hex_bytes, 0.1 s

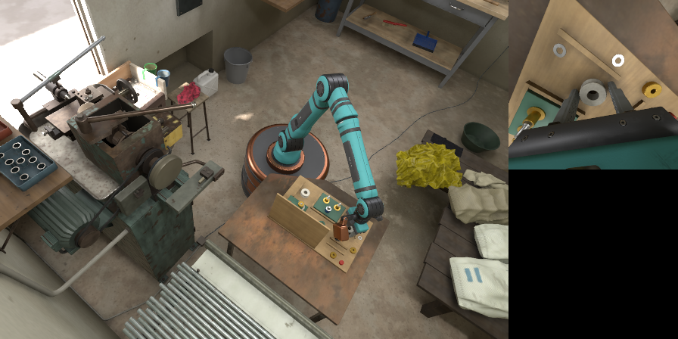R 602 1253 565, 0 100 0, 24 0 -97, 54. Base. Camera 2077, 10 82 56, 99 -13 0

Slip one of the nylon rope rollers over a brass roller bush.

8008008007F780980EDFF800800800
